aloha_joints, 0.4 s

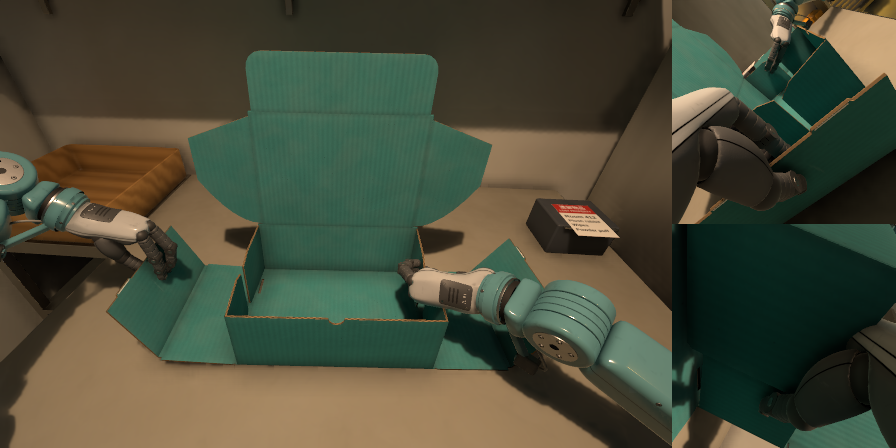R joints 39 45 -37 123 37 -40 -54, 568 -142 79, 91 0 -41, 2 100 4, 0, tips 17 39 125, 21 52 126, 5 53 124. L joints 65 40 -22 66 100 -100 -70, 554 287 90, 2 -29 -96, -6 96 -29, 0, tips 15 -38 124, 20 -51 125, 4 -53 125. Torso joints 242. Base. Head 0 36. Camera 182 0 451, 81 0 -58, 0 -100 0
[1.128, 0.697, -0.388, 1.160, 1.741, -1.740, -1.215, 0.00, 0.015, -0.038, 0.124, 0.020, -0.051, 0.125, 0.004, -0.053, 0.125, 0.672, 0.789, -0.641, 2.141, 0.654, -0.690, -0.949, 0.00, 0.017, 0.039, 0.125, 0.021, 0.052, 0.126, 0.005, 0.053, 0.124, 0.242, 0.000, 0.000, 0.000, -0.001, 0.622]

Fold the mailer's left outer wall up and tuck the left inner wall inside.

[1.316, 0.640, -0.578, 1.337, 1.567, -1.800, -0.931, 0.00, 0.016, -0.051, 0.120, 0.020, -0.044, 0.122, 0.004, -0.049, 0.123, 0.616, 0.785, -0.639, 2.133, 0.586, -0.614, -0.970, 0.00, 0.016, 0.054, 0.120, 0.020, 0.043, 0.122, 0.005, 0.051, 0.123, 0.242, 0.000, 0.000, 0.000, -0.001, 0.624]
